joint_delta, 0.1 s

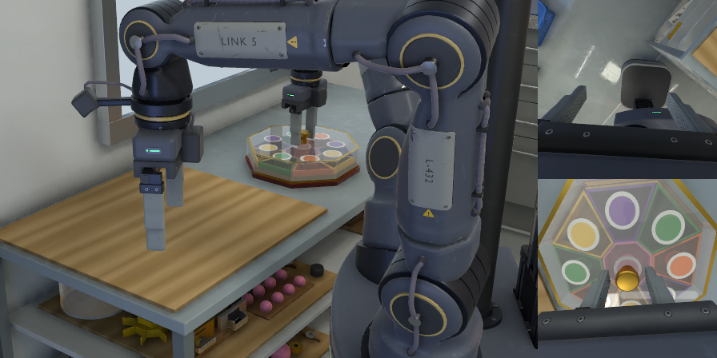R joints 46 21 -24 85 2 57 -38, 247 -634 71, 1 0 -100, -50 -87 -1, 48. L joints -23 6 -6 96 -19 84 20, 386 198 265, 0 0 -100, 0 -100 0, 110. Torso joints 508. Base. Camera 202 1103 705, 6 -92 -39, -100 -7 2

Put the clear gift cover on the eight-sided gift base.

R498493499495497511502500 B500500500
